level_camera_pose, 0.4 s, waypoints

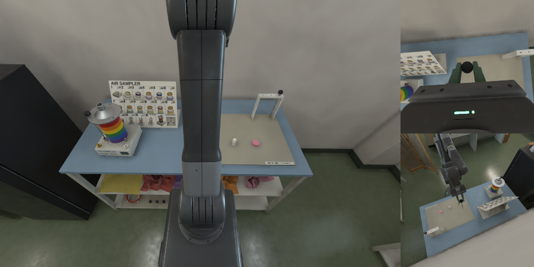R 62 333 780, 1 87 50, 100 -1 -2, 27. Base. Head 1 49. Camera 1571, 0 76 65, 100 0 0
R515583445501587550600499498027 B500500500 E500500

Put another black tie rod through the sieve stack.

R478582439491587549598500517017 E499500
